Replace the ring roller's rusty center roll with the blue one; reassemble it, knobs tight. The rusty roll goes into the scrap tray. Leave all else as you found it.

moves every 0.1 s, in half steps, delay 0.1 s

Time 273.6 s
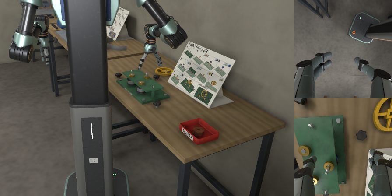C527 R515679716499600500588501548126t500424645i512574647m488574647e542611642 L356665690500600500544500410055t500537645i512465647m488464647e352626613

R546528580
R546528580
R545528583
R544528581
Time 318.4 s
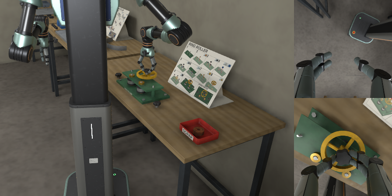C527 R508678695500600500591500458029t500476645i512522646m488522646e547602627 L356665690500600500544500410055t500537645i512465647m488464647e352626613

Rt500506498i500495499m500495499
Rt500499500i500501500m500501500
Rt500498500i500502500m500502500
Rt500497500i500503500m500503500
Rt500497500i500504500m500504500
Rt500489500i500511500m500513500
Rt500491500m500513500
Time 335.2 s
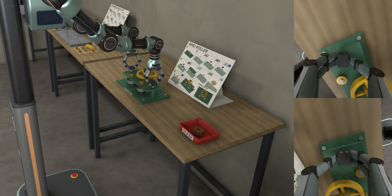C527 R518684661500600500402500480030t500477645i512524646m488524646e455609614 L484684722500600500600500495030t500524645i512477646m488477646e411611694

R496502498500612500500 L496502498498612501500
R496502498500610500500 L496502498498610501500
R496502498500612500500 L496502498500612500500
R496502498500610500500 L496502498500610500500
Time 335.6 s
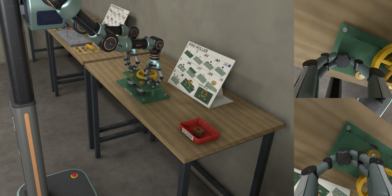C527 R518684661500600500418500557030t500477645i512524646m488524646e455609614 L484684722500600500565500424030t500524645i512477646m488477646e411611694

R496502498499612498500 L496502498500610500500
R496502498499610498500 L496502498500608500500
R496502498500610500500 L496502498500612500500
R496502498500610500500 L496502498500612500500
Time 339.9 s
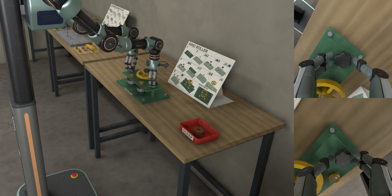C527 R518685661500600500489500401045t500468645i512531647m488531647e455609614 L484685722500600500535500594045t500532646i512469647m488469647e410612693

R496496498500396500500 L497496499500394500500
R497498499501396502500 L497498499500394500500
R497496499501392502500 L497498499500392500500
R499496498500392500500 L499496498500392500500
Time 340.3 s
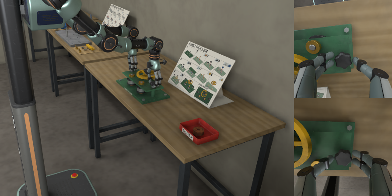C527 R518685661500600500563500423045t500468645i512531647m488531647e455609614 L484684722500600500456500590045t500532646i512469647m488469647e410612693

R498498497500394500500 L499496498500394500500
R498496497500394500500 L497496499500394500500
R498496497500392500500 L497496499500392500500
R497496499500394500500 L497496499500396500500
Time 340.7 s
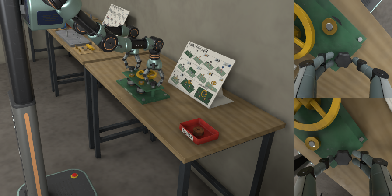C527 R518684661500600500600500493045t500468645i512531647m488531647e455609614 L484684722500600500405500530045t500532646i512469647m488469647e411611693

R497496499500394500500 L497498499500396500500
R497496499500394500500 L496498500500394500500
R496498498500394500500 L497498499500394500500
R496498498500392500500 L496498498500394500500
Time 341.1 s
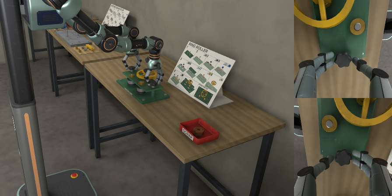C527 R518684661500600500574500568045t500468645i512531647m488531647e455609614 L484684722500600500412499452045t500532646i512469647m488469647e411611694

R496498498501394502500 L496498498502394499500
R497498499501396502500 L496498498502396499500
R499498498500392500500 L499496498500392500500
R499496498499394498500 L499496498500394500500
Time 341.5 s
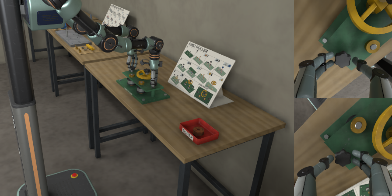C527 R518684661500600500501500600045t500468645i512531647m488531647e455609614 L484684722500600500474500403045t500532646i512469647m488469647e410611693

R497496499500396500500 L497498499500396500500
R496498498500394500500 L495498499500394500500
R496498498500394500500 L496498500502394499500
R496498498500392500500 L497498499502394499500
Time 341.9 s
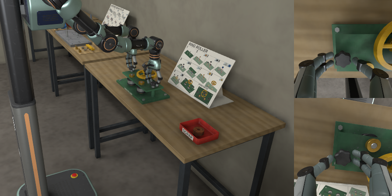C527 R518684661500600500429500570045t500468645i512531647m488531647e455609614 L484684722500600500552500415045t500532646i512469647m488469647e411611693

R497496499500400500500 L499498498500400500500
R497498499500440500500 L499496498500438500500
R497498499500478500500
hold
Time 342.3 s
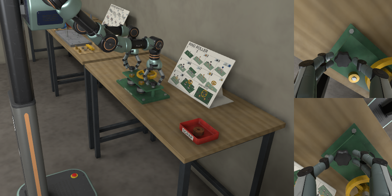C527 R518684661500600500402500520045t500468645i512531647m488531647e455609614 L484684722500600500590500457045t500532646i512469647m488469647e411611693

hold
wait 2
Rt500505500i500495500m500495500 Lt500495500i500505500m500505500
hold
Rt500505500i500495500m500495500 Lt500495500i500505500m500505500
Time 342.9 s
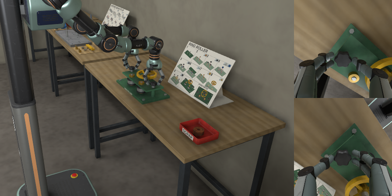C527 R518684661500600500402500519041t500471645i512529647m488528647e455609614 L484684722500600500590500457041t500530646i512472647m488472647e411611693

Rt500505500i500495500m500495500 Lt500495500i500505500m500505500
Rt500501500i500495500m500495500 Lt500495500i500505500m500505500
Rt500499500i500495500m500495500 Lt500499500i500501500m500501500
Rt500506498i500497499m500497499 Lt500491497i500508498m500507498
Rt500516495i500491497m500491497 Lt500481493i500515495m500514495
Rt500525490i500485494m500484494 Lt500475489i500519493m500519493
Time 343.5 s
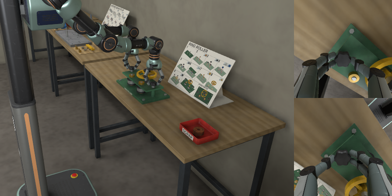C527 R518684661500600500402500519033t500473645i512523647m488523647e455609614 L484684722500600500590500457032t500525645i512476647m488476647e411611693

Rt500526490i500482494m500482494 Lt500476490
R496496498500524500500 L497496499500524500500t500476490i500520493m500519494
R496496498500568500500m500481494 L497496499500566500500
R496496498500598500500i500482494 L497496499500596500500
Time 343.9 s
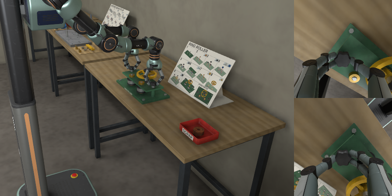C527 R518684661500600500406500533030t500476645i512523646m488523646e455609614 L484684722499600500583501444030t500524645i512476646m488477646e411611693

R496496498499604498500 L497496499499606498500
R496496498499608498500 L497496499499608498500
R496496498500608500500 L497496499500608500500
R496496498500606500500 L499496498500606500500
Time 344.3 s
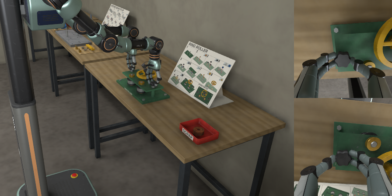C527 R518684661500600500449500586030t500476645i512523646m488523646e455609614 L484684722500600500529500404030t500524645i512477646m488477646e410611693

R496496498500606500500 L499496498500606500500
R496496498500608500500 L496496498499608498500
R496496498500606500500 L498496497499606498500
R496496498499606498500 L498496497498606501500
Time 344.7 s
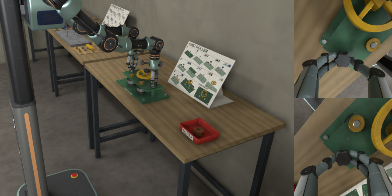C527 R518685661500600500528500596030t500476645i512523646m488523646e455609614 L484684722500600500450500413030t500524645i512477646m488477646e410612693

R496496498499608498500 L498496497500608500500
R496496498500606500500 L498498497500606500500
R496496498500606500500 L498496497500606500500
R496496498500606500500 L498496497500606500500
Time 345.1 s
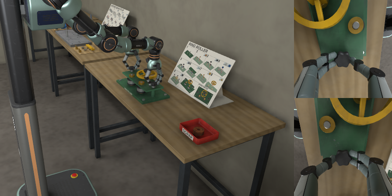C527 R518685661500600500589500546030t500476645i512523646m488523647e454609614 L484684722500600500403500477030t500524645i512477646m488477646e410611693

R496496498500608500500 L496496498500608500500
R496496498502608499500 L496496498501608502500
R496496498502606499500 L496496498501606502500
R496496498500606500500 L495496496500606500500
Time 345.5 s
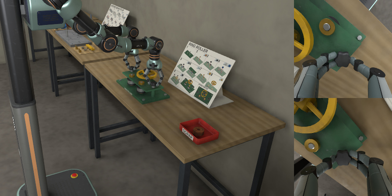C527 R518685661500600500595500468030t500476645i512523646m488523647e454610614 L484684722500600500416500554030t500524645i512477646m488477646e410611693

R496496498500608500500 L496498498498608501500
R496496498500606500500 L496498498501606502500
R496496498500608500500 L495496496500606500500
R496496498502606499500 L496496498500606500500
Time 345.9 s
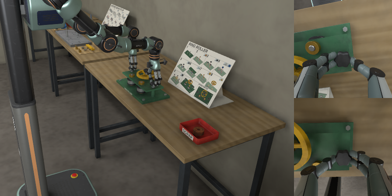C527 R518685661500600499532499405030t500476645i512523646m488523647e455609614 L484684722500600500491500600030t500524645i512477646m488477646e411611693

R496496498502606499500 L496498498500608500500
R496496498500606500500 L495496499500606500500
R496496498500606500500 L495496499500604500500
R496496498500584500500 L496496498502582499500
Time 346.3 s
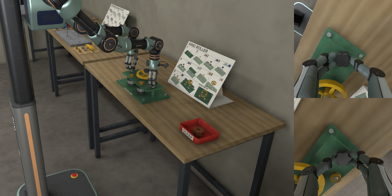C527 R518685661500600500463500407030t500476645i512523646m488523647e455609614 L484684722500600500558501581030t500524645i512477646m488477646e411611694

R496496498502540499500 L496496498502540499500
hold
hold
Rt500518494i500486496m500485495 L495496499500500500500t500482494i500515496m500514496
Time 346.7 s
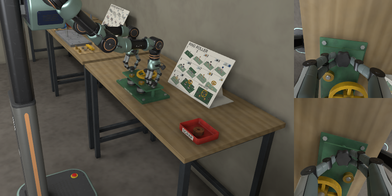C527 R518685661500600500431500427030t500476645i512523646m488523647e454610614 L484684722500600500584500554030t500524645i512477646m488477646e411611693

Rt500506499i500495499m500495499 Lt500494498i500505499m500505499
Rt500499500i500501500m500501500 Lt500501500i500499500m500499500
Rt500498500i500502500m500502500 Lt500502500i500498500m500498500
Rt500498500i500503500m500503500 L497498499t500502500i500496500m500496500
Rt500497500i500504500m500504500 Lt500503500i500496500m500496500
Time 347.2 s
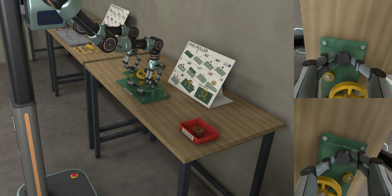C527 R518685661500600500431500427035t500473646i512525647m488525647e454610614 L484684722500600500584500554035t500527645i512475647m488475646e411611693

Rt500495500i500505500m500506500 Lt500505500i500495500m500495500
Rt500496500 Lt500504500m500496500
Lt500502500
hold
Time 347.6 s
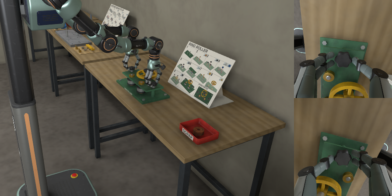C527 R518685661500600500431500427045t500468646i512530647m488531647e454610614 L484684722500600500584500554044t500532645i512470647m488470647e411611693

R497496499500494500500i500501500 L497496499500492500500
R497498499500456500500 L497496499500456500500
R497498499500414500500 L497498499500416500500
R499496498500398500500 L497498499502398499500
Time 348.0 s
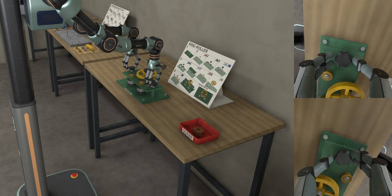C527 R518685661500600500443500418046t500468646i512531647m488531647e454610614 L484684722499600500575500566045t500532645i512470647m488469647e411611694

R498496497500396500500 L497498499502396499500
R496498498500394500500 L498498497500394500500
R496498498500394500500 L498496497500394500500
R497498499500394500500 L497496499500394500500
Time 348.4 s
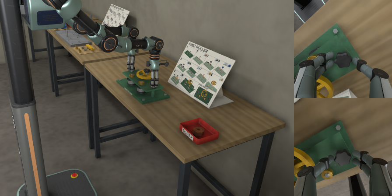C527 R518685661500600500518500402046t500468646i512531647m488531647e455609614 L484684722500600500507500600045t500532645i512470647m488469647e411611693

R497498499500394500500 L497498499500394500500
R497496499500394500500 L497498499500394500500
R497496499500396500500 L496498498500396500500
R496498498500396500500 L496498498502396499500
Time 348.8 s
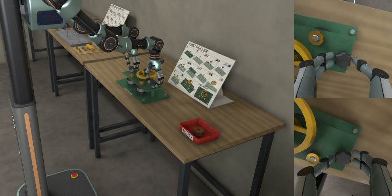C527 R518684661500600500584500445046t500468646i512531647m488531647e455609614 L484684722499600500432500573045t500532645i512470647m488469647e411611694

R496498498500392500500 L497498499502392499500
R496498498500394500500 L497496499500394500500
R497496499500394500500 L497496499500394500500
R497496499500396500500 L497498499500396500500
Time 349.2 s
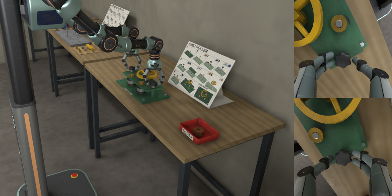C527 R518685661500600500597500522046t500468646i512531647m488531647e455609614 L484684722499600500400499502045t500532645i512470647m488469647e411611693

R499498498500394500500 L497498499500394500500
R496498498501392502500 L497496499502392499500
R496496498500392500500 L496498498502392499500
R498496497500394500500 L496498498500394500500
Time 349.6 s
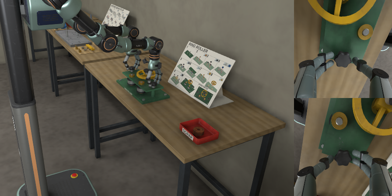C527 R518685661500600500552500585046t500468646i512531647m488531647e455609614 L484684722499600500429500430045t500532645i512470647m488469647e411611694

R497498499500394500500 L497496499500394500500
R499498498500394500500 L497496499502394499500
R497498499500394500500 L499498498502394499500
R497496499500394500500 L499498498500394500500
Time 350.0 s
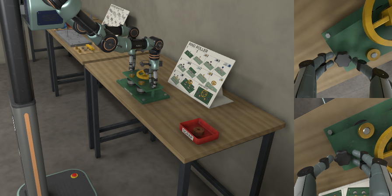C527 R518685661500600500474500597046t500468646i512531647m488531647e455609614 L484684722499600500502500400045t500532645i512470647m488469647e411611693

R496496498500394500500 L497496499500394500500
R496498498500396500500 L495498499502396499500
R496498498500402500500 L496498498502402499500
R499496498500440500500 L499498498500442500500
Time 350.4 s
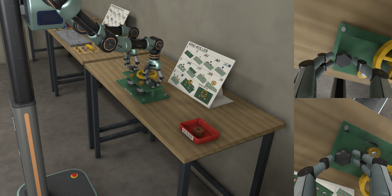C527 R518685661500600500412500548046t500468646i512531647m488531647e455609614 L484684722499600500574501433045t500532645i512470647m488469647e411611693

L499496498500480500500
L497498499500496500500
hold
R496498498t500504500i500496500m500495500 Lt500496500i500505500m500504500
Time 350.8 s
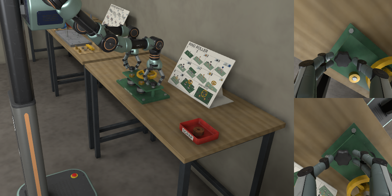C527 R518684661500600500403500523046t500468646i512531647m488531647e455609614 L484684722499600500589501455045t500532645i512470647m488469647e411611693

Rt500505500i500495500 Lt500495500m500505500
Rt500505500i500495500m500494500 Lt500495500i500505500m500505500
Rt500505500i500495500m500495500 Lt500495500i500505500m500505500
Rt500505500i500495500m500495500 Lt500495500i500505500m500505500
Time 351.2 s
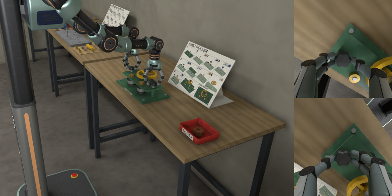C527 R518684661500600500403500523037t500472646i512527647m488527647e455609614 L484684722499600500589501455036t500527645i512474647m488474647e411611693

Rt500500499i500495500m500494500 Lt500501500i500501500m500501500
Rt500505499i500497499m500496499 Lt500491497i500507498m500506498
Rt500515495i500490497m500489496 Lt500482493i500514495m500513495
Rt500524491i500484494m500483494 Lt500475490i500519493m500519494
Rt500526489i500482493m500482493
R497496499500506500500t500525490i500481494m500481493 L497496499499508498500i500519494
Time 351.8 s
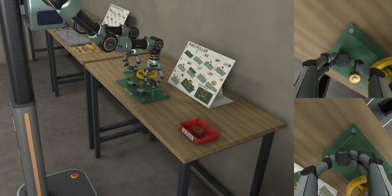C527 R518685661500600500403500523031t500475645i512523646m488523647e455609614 L484684722499600500589501455030t500524645i512477646m488477646e411611694

R497496499500544500500 L497496499499544498500m500518494
R497496499499584498500 L497496499500584500500t500482494i500515496m500513496
R497496499499602498500 L497496499500602500500t500484495i500513496m500512497
R497496499502606499500 L497496499500606500500
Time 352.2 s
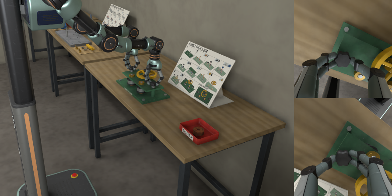C527 R518685661500600499421500561030t500476645i512523646m488523646e455609614 L484684722499600500562500422030t500524645i512477646m488477646e411611694

R497496499502608499500 L499496498499608498500
R499496498500604500500 L499496498499606498500t500481493i500515495m500514495
R499496498500608500500 L499496498500608500500t500480493i500516495m500516495
R496496498499608498500 L498496497500606500500t500477491i500518494m500517494
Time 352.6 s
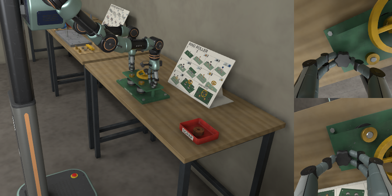C527 R518685661500600500479500598030t500476645i512523646m488523646e455609614 L484684722500600500496500400030t500524645i512476646m488477646e411611694

R496496498499606498500 L498496497500606500500t500476490i500519493m500518494
R498496497500604500500 L498496497500604500500
R498496497500606500500 L498496497500606500500
R496496498500606500500 L498496497498608501500
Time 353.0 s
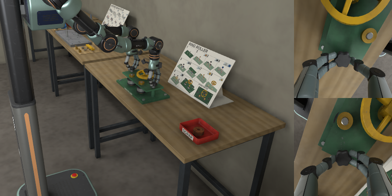C527 R518685661500600500556500583030t500476645i512523646m488523646e455609614 L484685722500600501425500433030t500524645i512477646m488477646e411611693

R496496498500606500500 L498496497498606501500
R496496498500608500500 L498496497500608500500
R496496498500606500500 L495496496500606500500
R496496498500606500500 L495496496498606501500
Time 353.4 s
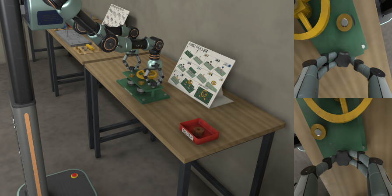C527 R518685661500600500600500507030t500476645i512523646m488523646e455609614 L484685722500600501402500518030t500524645i512477646m488477646e410611693

R496496498500606500500 L495496496498606501500
R495496496500608500500 L495496496500608500500
R495496496502606499500 L495496496500606500500
R496496498500606500500 L495496496500606500500
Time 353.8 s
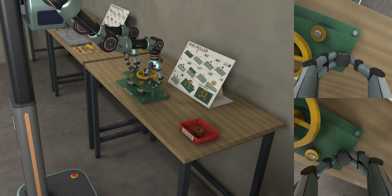C527 R518685661500600500580500440030t500476645i512523646m488523646e455609614 L484685722500600500437500578030t500524645i512477646m488477646e410611693

R496496498500606500500 L495496496501606502500
R495496499500604500500 L496496498501604502500
R495496499500606500500 L495496499500608500500
R495496499500606500500 L495496499500606500500
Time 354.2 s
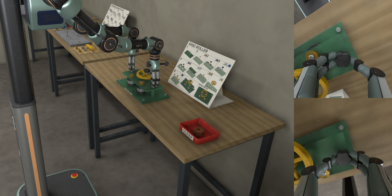C527 R518685661500600500512500401030t500476645i512523646m488523646e455609614 L484685722500600500512500599030t500524645i512477646m488477646e411611693

R495496499502608499500 L495496499500606500500
R495496499502598499500 L495496499500598500500
R495496499500562500500 L495496499500564500500t500482494i500514496m500513496
R497496499500520500500 Lt500484494i500513496m500512496
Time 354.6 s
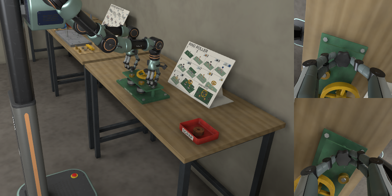C527 R518685661500600500438500421030t500476645i512523646m488523646e454610614 L484685722500600500579500561030t500524645i512477646m488477646e411611693

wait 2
Rt500513496i500490497m500490497 Lt500491497i500507498m500506498
Rt500501500i500499500m500499500 Lt500499500i500500501m500500501
Rt500499500i500501500m500501500 Lt500501500i500498500m500498500
Rt500497500i500502500m500502500 Lt500502500i500497500m500497500
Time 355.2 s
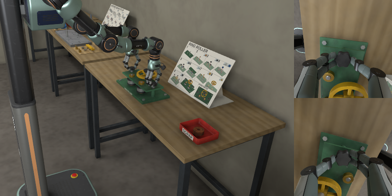C527 R518685661500600500432500427032t500475645i512524647m488524647e455609614 L484685722500600500584500554032t500526645i512476647m488476646e411611693

Rt500497500i500503500m500503500 L497498499t500503500i500496500m500496500
Rt500495500i500506500m500506500 Lt500504500i500495500m500495500
Lt500504500i500496500m500496500
R496498498 Li500497500m500497500
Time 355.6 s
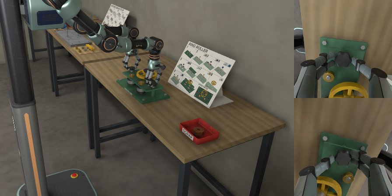C527 R518685661500600500432500427040t500471645i512528647m488528647e455609614 L484685722500600500584500554040t500529645i512472647m488472647e411611694

hold
hold
R497496499500474500500 L497496499500474500500
R497496499500428500500 L497498499500428500500
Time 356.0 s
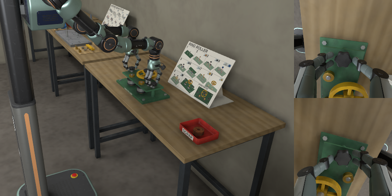C527 R518685661500600500434500425046t500468645i512531647m488531647e455609614 L484685722500600500583500557045t500532645i512469647m488470647e411611694

R496498498500398500500 L497498499502398499500
R496498498500388500500 L497498499502388499500
R498498497500386500500 L496496498500386500500
R499496498500384500500 L496496498500386500500
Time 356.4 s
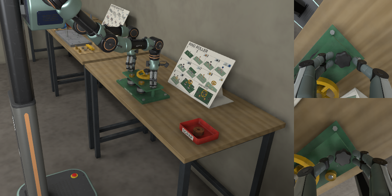C527 R518685661500600500504500400046t500468645i512531647m488531647e455609614 L484685722500600500520500598045t500532645i512469647m488469647e411611693

R497496499500386500500 L497498499500386500500
R497498499500388500500 L497498499500386500500
R496498498500386500500 L497496499500386500500
R496498498500384500500 L497496499500386500500
